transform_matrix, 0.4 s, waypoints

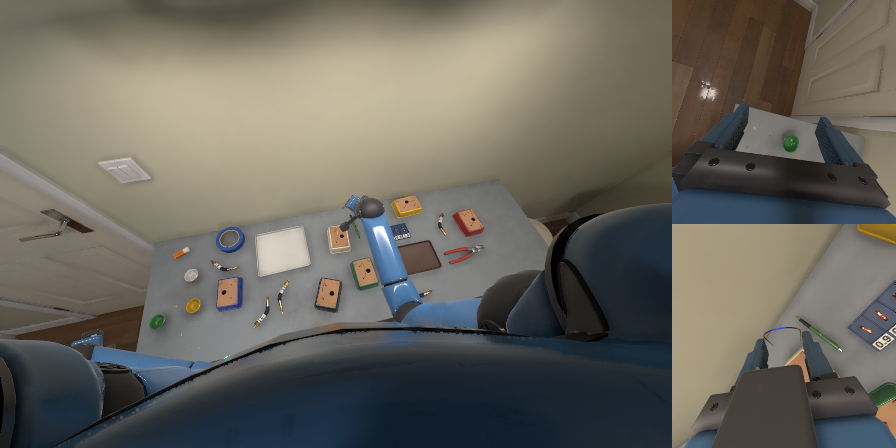R 584 -182 153, 60 2 -80, -55 -71 -44, 50. L 230 629 174, 19 54 -82, 95 9 29, 94. Base. Head -11 60. Camera 96 -13 910, 49 -10 -87, -19 -98 0
right matrix: 0.575 -0.552 0.604 0.584 -0.704 -0.710 0.022 -0.182 0.416 -0.438 -0.797 0.153; gripper: 0.050
left matrix: -0.232 0.953 0.195 0.230 0.836 0.093 0.541 0.629 0.498 0.288 -0.818 0.174; gripper: 0.094
base: 0.000 0.000 0.000
head: -0.193 1.048

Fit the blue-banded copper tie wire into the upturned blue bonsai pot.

right matrix: 0.801 -0.182 0.570 0.561 -0.335 -0.926 0.176 -0.069 0.496 -0.332 -0.803 0.151
head: -0.193 1.046
